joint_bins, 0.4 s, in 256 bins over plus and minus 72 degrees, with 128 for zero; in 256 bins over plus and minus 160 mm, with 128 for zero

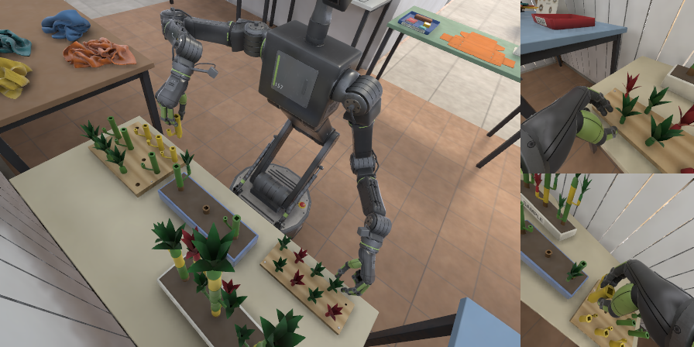R joints 81 65 -71 131 63 -78 55, 430 -212 277, 2 0 -100, 98 18 2, 18, tips 15 29 124, 23 62 125, 6 62 125, -10 43 56, -22 41 51. L joints -17 19 39 102 38 -48 38, 385 516 33, 55 -31 -77, -51 -86 -1, 28, tips 15 -25 125, 24 -68 125, 6 -68 125, -10 -41 66, -21 -39 60. Torso joints 358. Base. Camera 801 367 872, -53 -31 -79, -64 76 13

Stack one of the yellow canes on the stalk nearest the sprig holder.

136 99 130 118 141 128 110 6 128 128 128 128 128 128 128 128 128 128 128 128 128 128 128 128 128 128 128 128 128 128 76 128 128 128 128 128 128 128 128 128 128 128 128 128 128 128 129 128 128 128
